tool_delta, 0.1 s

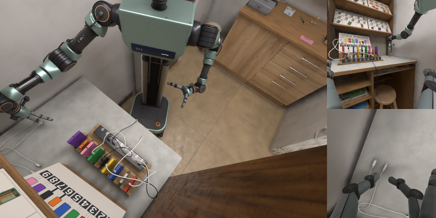R -641 897 329, -8 99 8, 98 9 -17, 58, tips 0 -12 146, 12 104 128, -12 23 146. L 181 901 546, -88 -20 -43, -44 5 90, 126, tips 0 96 132, 12 -103 128, -12 -103 128. Base. Camera 1848, 11 90 43, 99 -12 0

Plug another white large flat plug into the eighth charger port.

R510479527507505482500m500500500 L500500500500500500500t500500500i500500500m500500500 B500500500
